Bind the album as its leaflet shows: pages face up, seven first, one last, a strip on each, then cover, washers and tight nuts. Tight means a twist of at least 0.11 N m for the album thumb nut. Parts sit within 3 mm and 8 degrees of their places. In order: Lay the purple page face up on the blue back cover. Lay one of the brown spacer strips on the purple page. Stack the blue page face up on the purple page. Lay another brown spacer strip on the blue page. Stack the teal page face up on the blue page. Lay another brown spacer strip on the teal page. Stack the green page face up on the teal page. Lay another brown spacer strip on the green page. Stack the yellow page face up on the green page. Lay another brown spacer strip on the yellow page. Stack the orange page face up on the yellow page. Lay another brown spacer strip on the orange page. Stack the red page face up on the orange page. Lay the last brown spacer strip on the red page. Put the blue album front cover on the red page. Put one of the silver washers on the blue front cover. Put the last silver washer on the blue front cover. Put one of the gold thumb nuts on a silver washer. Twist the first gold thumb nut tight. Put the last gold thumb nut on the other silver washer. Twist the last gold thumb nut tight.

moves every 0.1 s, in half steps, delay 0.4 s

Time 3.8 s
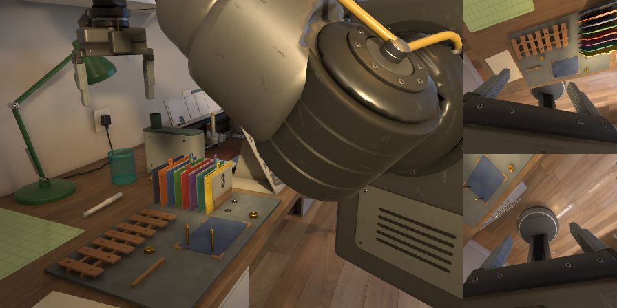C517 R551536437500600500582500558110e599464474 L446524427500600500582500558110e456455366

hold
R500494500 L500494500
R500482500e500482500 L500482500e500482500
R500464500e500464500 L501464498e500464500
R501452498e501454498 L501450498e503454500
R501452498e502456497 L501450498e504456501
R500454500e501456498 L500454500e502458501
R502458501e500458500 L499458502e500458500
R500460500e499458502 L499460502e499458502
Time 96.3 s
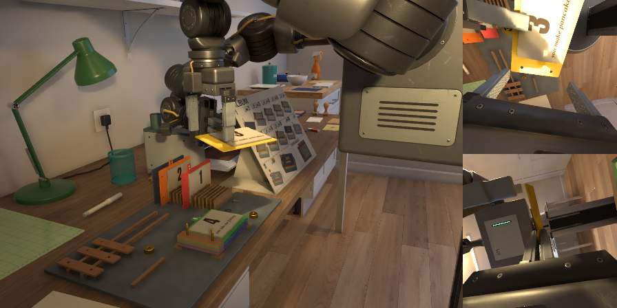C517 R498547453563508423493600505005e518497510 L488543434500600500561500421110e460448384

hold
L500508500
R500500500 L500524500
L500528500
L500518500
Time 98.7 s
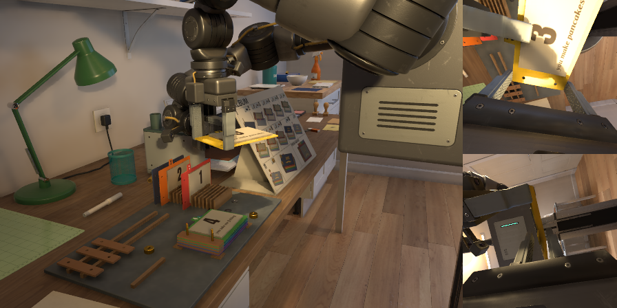C517 R498546450561500421500600500025e519502511 L488548434500600500561500421099e459451386

R481500523 L519500477
R468500546500500503500 L530504460
R471502551509496511500 L519528459500490500500
R486506544518494520500 L498556469498476499500
R495506538522492525500 L481574482498468499500
R500508534520492527500 L471578492500466500500e476564503
R504508530522492528500 L471578496500468500500e477562501
R505506531522492528500 L471578496502468501500e480566498
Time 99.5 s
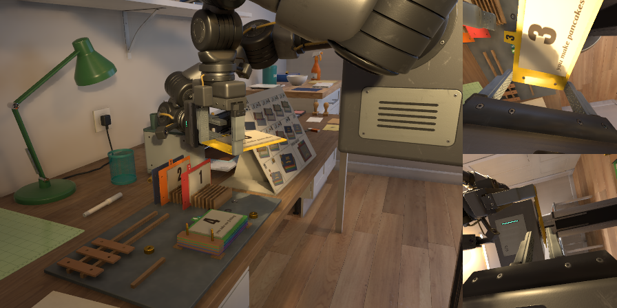C517 R493547458562504422497600503025e517499509 L492550428500600501563501423099e458453385

R504506532524492529500 L471584496502470501500e479572495
R502506531523492526500 L472584498500476500500
R501506530523492526500 L477574501500484500500
R501506530523492526500 L485558504
R502504526518492523500 L493532503
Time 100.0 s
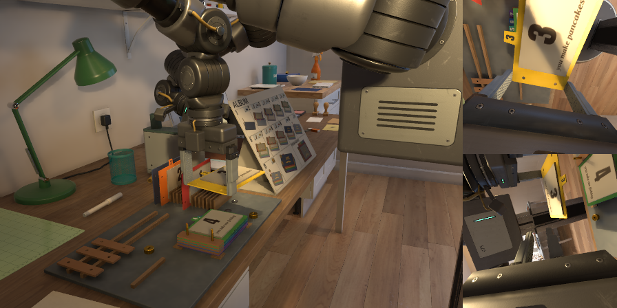C517 R493548467562534430472594521025e518485510 L485571425500600500583500445099e452470385

R502502518513494516500 L499510502
R500500510
R499500504503500502500
hold
hold
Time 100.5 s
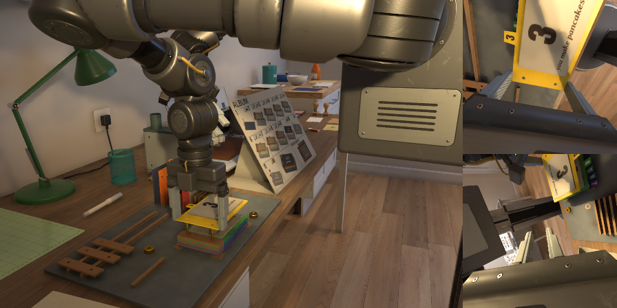C517 R493550475556561443450579535025e522471512 L480588425500600500590500456099e449485385

hold
L500504500
L500508500
L500510500500498500500
L500510500
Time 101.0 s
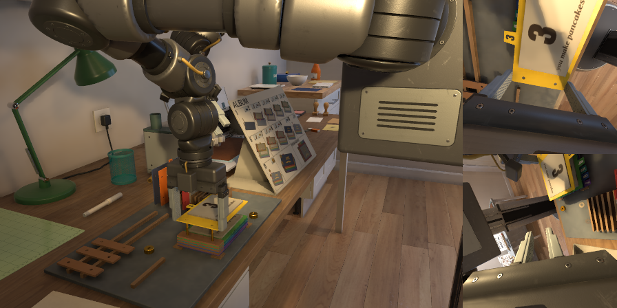C517 R493550476554565446446576537025e522469512 L480588425500600500590500455099e449485385

L502510501
L502510501
L500510500
L500510500
L500510500
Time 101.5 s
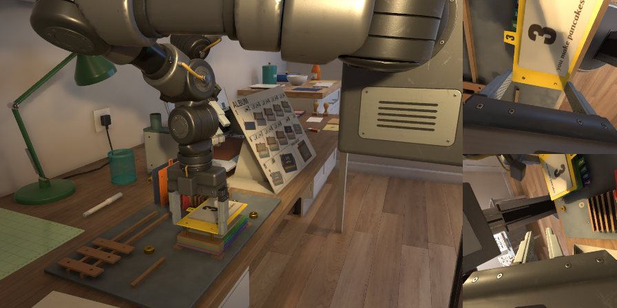C517 R493550476554565446446576537025e522469512 L480590425500600500590500456099e449487385

L502510501
L502510501
L502510501
L499510502
L499510502
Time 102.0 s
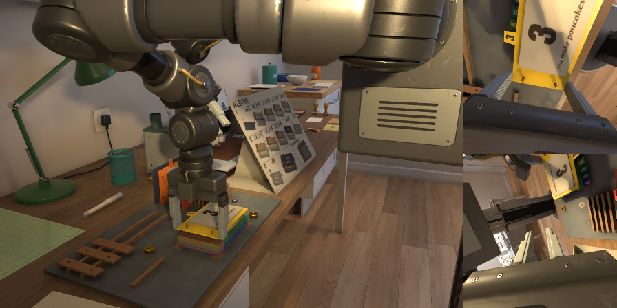C517 R493550476554565446446576537025e522469512 L480593425500600500590500456099e449489386

hold
L502502501
hold
hold
L502500501500500500514
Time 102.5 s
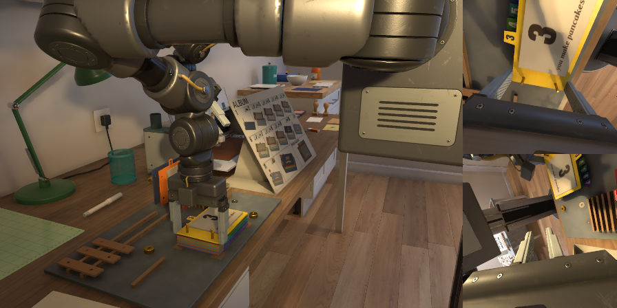C517 R493550476554565446446576537025e522469512 L480596425500600500590500456099e449491386

hold
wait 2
R492504504504498505488
R478514514510496514500
R464524523517494522500 L500484497
R458528529523492526500 L498454499e501456496
